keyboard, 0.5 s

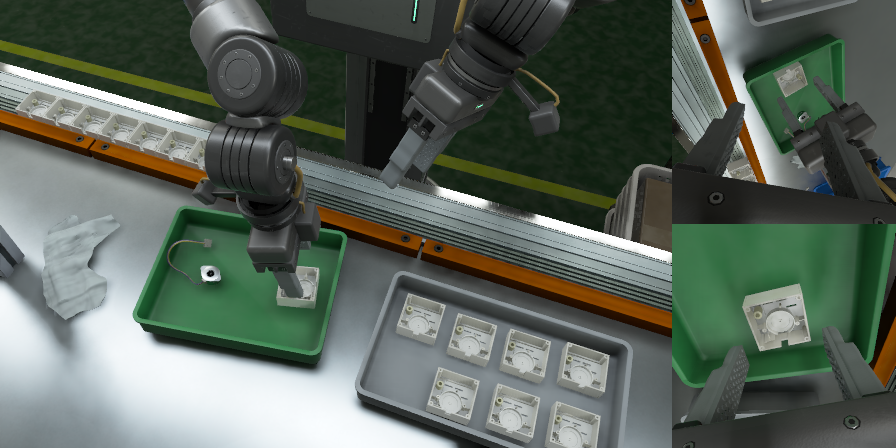R -49 676 406, 17 98 -2, 11 0 99, 61. L 82 529 446, -43 88 -20, -58 -44 -69, 62. Camera 743, 0 82 57, 100 0 0

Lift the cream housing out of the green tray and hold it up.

R> a1 f1 s1 x1 L> r1 s1
